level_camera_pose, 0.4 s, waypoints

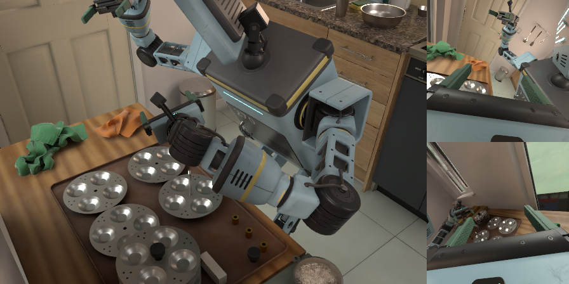R -334 400 1193, -20 14 -97, -94 25 23, 110. L -114 500 834, -33 15 93, 89 -28 36, 110. Base. Camera 796, 0 59 81, 100 0 0
R416600548480514403406525523110 L472625458467515593589472536110 B500500500

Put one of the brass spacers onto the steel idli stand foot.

R402622527503527404404528505110
